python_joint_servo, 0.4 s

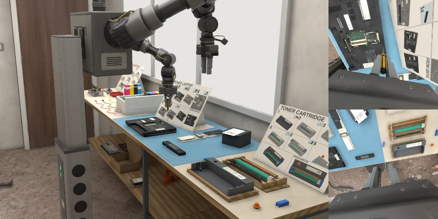R joints 128 40 -123 123 -69 20 -12, 448 -291 1242, 0 0 -100, -1 -100 0, 30. L joints 80 28 -111 76 -64 -3 24, 561 268 955, 0 0 -100, 91 -42 0, 14. Torso joints 932. Base. Camera -499 -1609 1457, 47 85 -24, 88 -48 0
right.servo_j([2.233, 0.701, -2.153, 2.144, -1.201, 0.344, -0.204])
right.gripper.move(0.030)
left.servo_j([1.395, 0.485, -1.929, 1.329, -1.111, -0.047, 0.426])
left.gripper.move(0.014)
torso.move(0.932)
base.move(0.000, 0.000, 0.000)

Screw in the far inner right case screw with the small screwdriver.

right.servo_j([2.230, 0.698, -2.154, 2.140, -1.200, 0.344, -0.206])
left.servo_j([1.480, 0.454, -2.136, 1.369, -0.963, 0.036, -0.458])
left.gripper.move(0.000)
